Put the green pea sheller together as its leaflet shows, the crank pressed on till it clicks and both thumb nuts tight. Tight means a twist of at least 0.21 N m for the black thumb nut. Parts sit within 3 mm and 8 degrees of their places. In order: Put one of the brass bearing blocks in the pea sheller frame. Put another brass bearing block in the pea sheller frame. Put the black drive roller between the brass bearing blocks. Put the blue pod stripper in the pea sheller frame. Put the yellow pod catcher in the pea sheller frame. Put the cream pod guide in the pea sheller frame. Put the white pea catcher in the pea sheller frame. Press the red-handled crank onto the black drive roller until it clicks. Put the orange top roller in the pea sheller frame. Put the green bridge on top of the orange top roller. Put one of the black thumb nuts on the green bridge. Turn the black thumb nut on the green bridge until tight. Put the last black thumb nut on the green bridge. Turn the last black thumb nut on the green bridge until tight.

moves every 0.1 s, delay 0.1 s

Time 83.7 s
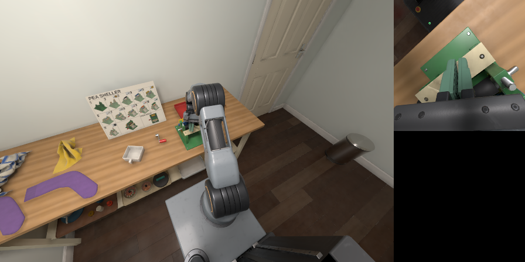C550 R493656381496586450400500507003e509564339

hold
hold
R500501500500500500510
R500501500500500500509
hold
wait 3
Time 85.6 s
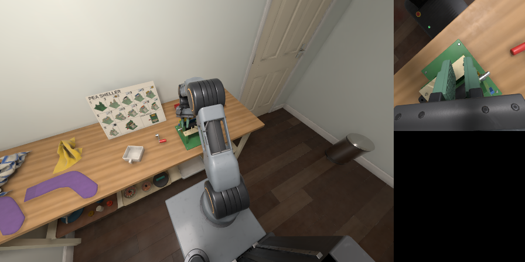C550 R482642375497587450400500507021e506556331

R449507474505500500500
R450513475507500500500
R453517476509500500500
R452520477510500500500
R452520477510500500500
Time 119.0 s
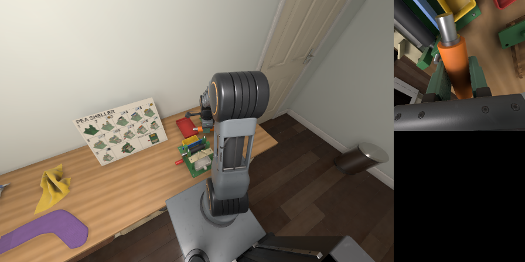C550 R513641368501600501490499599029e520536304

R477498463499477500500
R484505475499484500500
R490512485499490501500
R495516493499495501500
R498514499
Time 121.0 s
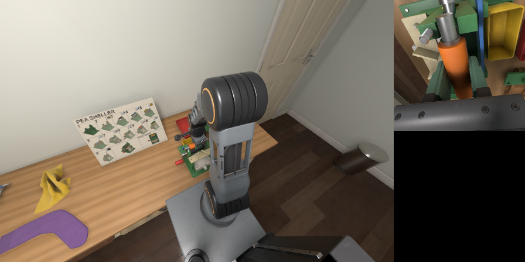C550 R501651350500600500454500589029e516535300

R500502500
R500505500
R500508500
R500509500
R500508500
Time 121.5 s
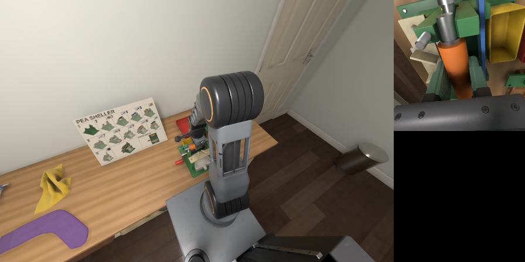C550 R501654350500600499454500589029e516536302

R500506500
R500503500
hold
hold
R500500500500500500510
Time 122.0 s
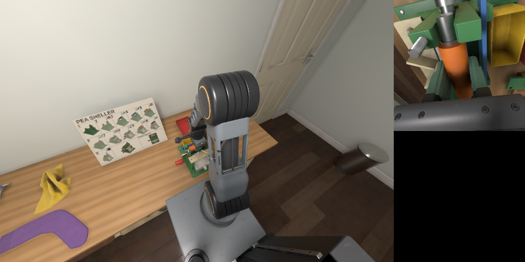C550 R501656350500600500454500589029e515537304

R500500500500500500509
hold
hold
hold
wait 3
R500494500
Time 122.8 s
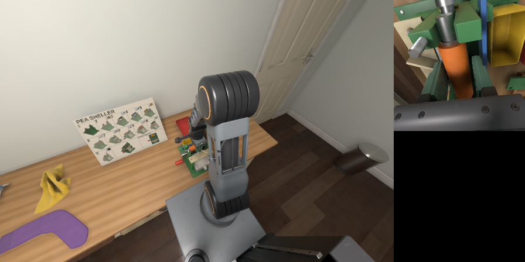C550 R501656350500600500454500589038e515537304

R500485500
R500474501
R500467503500501500492
R500474510500507500500
R500488519500513500500
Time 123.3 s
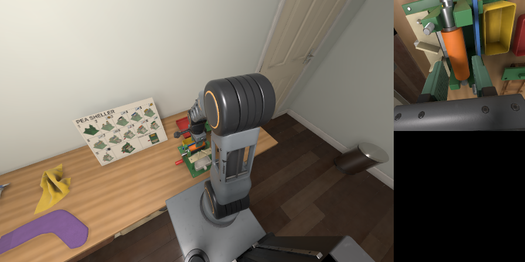C550 R501645351500600500456500590038e517534296

R498504532500521500500
R498514542500528500500
R498519549500533500500
R499521552500535500500
R503522553500536500500
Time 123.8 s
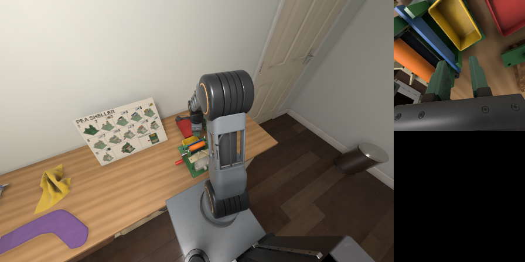C550 R500649372500600500502500600030e515539310

R508521552500536500500
R515521550501537500500
R522522549501537500500
R526521547501537500500
R528520545501536500500
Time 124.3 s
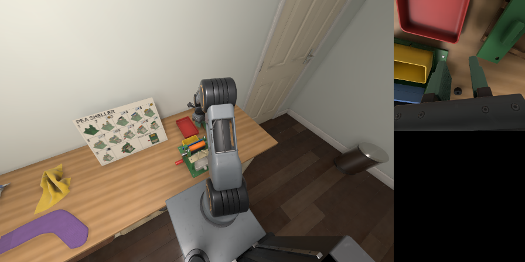C550 R508660399500600499565501576030e515555333

R526518539501531499500
R523516533500526499500
R516511524501519500500
R509507514501512500500
R504503506
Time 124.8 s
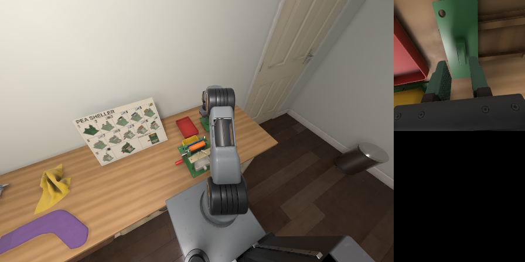C550 R519668416500600499593500538030e521572345

hold
hold
hold
R500504501
R499509501
R499515501
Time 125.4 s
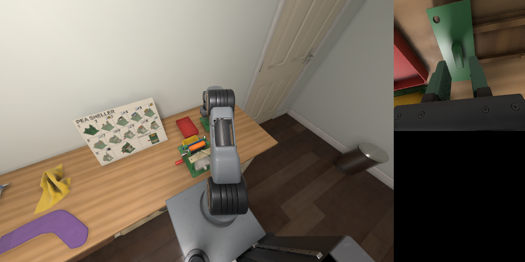C550 R520669417500600500594500535030e521574347

R499518500
R500517499500499500500
R500512500
hold
R500501500
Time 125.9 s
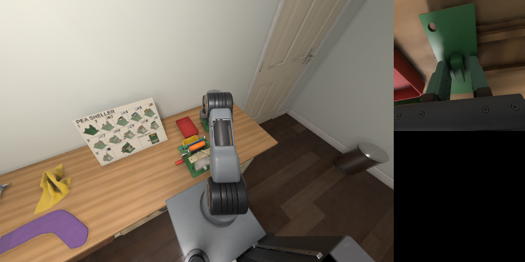C550 R520677417500600500593500536030e521578349

R500500500500500500470
hold
hold
hold
hold
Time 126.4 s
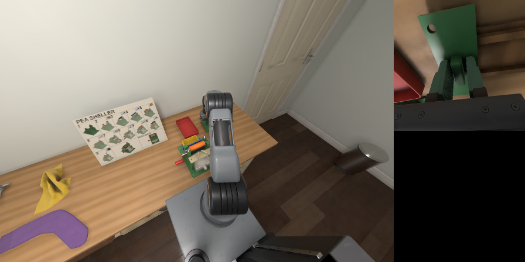C550 R520678417500600500593500536018e521579349

hold
hold
hold
R500493500
R500486499
R498477493501495500500
